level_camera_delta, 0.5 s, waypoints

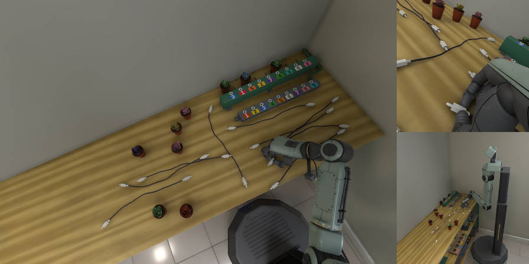R 223 840 195, -16 97 -18, -74 0 67, 0, tips 23 41 129, 25 67 131, 8 53 82, -13 49 74. Base. Camera 840, -10 92 37, 99 11 0

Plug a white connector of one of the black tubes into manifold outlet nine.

R500501500500500500501t502512494i502488494m500500497r500501498 B500500500
